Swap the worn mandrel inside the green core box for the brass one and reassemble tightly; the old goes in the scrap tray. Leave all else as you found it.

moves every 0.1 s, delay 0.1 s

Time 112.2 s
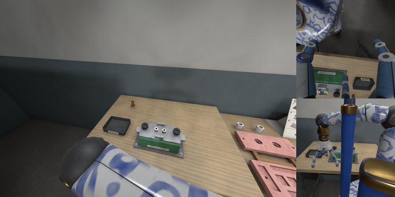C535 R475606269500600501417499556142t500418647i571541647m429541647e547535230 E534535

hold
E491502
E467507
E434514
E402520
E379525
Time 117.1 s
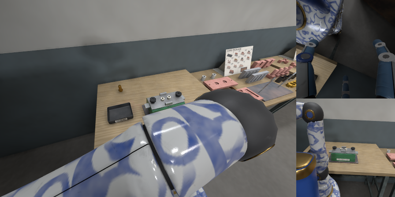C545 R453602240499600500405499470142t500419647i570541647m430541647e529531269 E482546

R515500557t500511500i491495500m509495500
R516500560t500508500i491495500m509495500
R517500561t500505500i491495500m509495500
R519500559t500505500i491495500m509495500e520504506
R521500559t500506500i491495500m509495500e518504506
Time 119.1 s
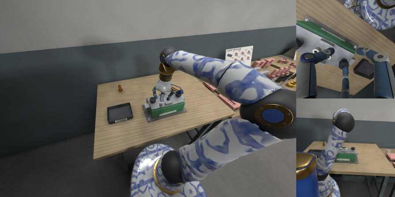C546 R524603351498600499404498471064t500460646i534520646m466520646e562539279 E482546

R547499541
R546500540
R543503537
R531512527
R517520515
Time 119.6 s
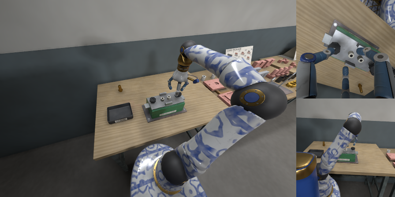C546 R549604372498600499404498471064t500460646i534520646m466520646e569546293 E482546

R507522506
R502519502
R500511501
hold
hold
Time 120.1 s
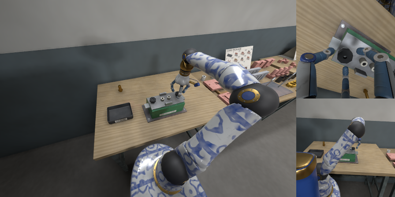C546 R554614376499600500404499471064t500460646i534520646m466520646e573550296 E482546

hold
hold
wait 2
R493500497499500504500
R487501496498500508500
R486500505497500509500
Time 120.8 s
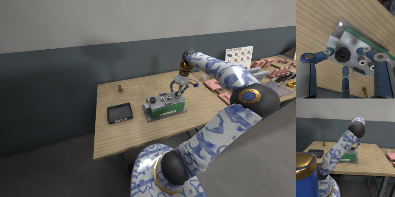C546 R553614375497600500404497471064t500460646i534520646m466520646e573550296 E482546

R484498513497500508500t500503500
R479498510498500505500t500506500
R476498500t500507500
R480499488t500509499
R487500479t500510499
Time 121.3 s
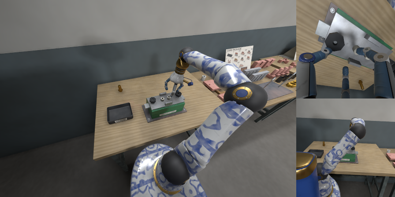C546 R542613378486599497405486471067t500455647i534520646m466520646e574553302 E482546

R499500472t500508499
R509500474
R517500482t500497500
R522500491t500494501
R523501502t500492501
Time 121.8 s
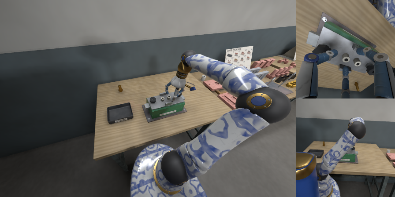C546 R544613367486599497405486471057t500469645i534520646m466520646e575549292 E482546

R520501513t500489502
R511501523t500486502
R501500530t500486502
R488501527
R482500516
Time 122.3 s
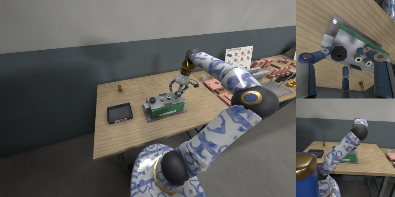C546 R550613375486599496405485472068t500453647i534520646m466520646e577553297 E482546

R479500506t500504500
R478500497t500507500
R483499485t500509500
R491500476t500511500e497488480
R503500470t500511499
